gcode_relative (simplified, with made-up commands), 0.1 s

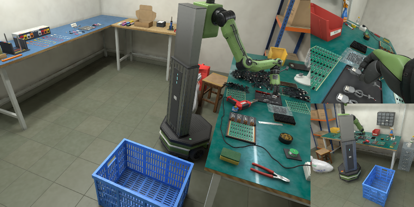R 365 -526 836, 9 -16 -98, -75 -66 4, 7, tips 15 36 124, 24 59 126, 6 57 124, -10 43 56. Base. Camera -1068 -1362 1594, 38 75 -54, 90 -44 4

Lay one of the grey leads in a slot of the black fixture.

G91 G1 X0.1 Y-0.1 Z4.9 A0.0 B0.0 C0.0 S0.0
